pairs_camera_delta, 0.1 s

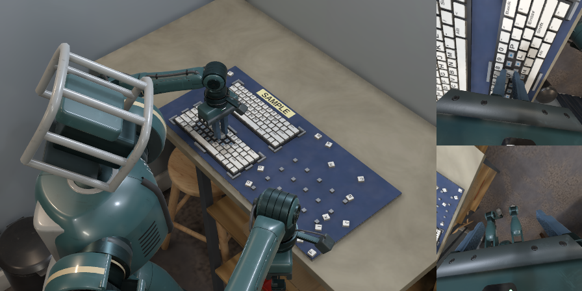R 116 249 1280, 7 68 73, -5 73 -68, 110. L 8 -39 1909, 8 69 72, -78 49 -39, 15. Base. Camera 1395, -7 -69 -72

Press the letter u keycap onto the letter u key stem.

R: position x=+0 y=+0 z=+0 | L: position x=+1 y=+0 z=+0 rotation rx=-0.1 ry=+0.0 rz=+0.1 grip=-4 | base forward=+0 left=+0 turn_left=+0.0
